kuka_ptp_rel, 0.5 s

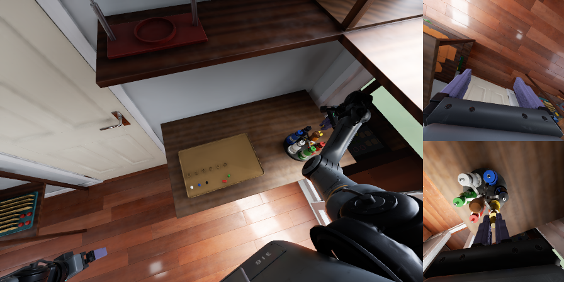R joints 13 28 69 69 -15 -101 65, 248 -764 223, 0 1 -100, 85 -52 0, 14. L joints 11 85 -35 119 -71 -16 119, 301 437 252, 0 0 -100, 0 100 0, 94. Torso joints 772. Base. Head -31 66. Camera 211 -31 942, 35 -22 -91, -52 -85 0

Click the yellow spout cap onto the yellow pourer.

R: PTP_REL {A1 -1.12, A2 2.95, A3 0.64, A4 -8.60, A5 2.05, A6 6.46, A7 0.24}
R: GRIP(0.2)
L: PTP_REL {A1 0.02, A2 -0.08, A3 0.00, A4 -0.01, A5 -0.04, A6 -0.04, A7 0.02}
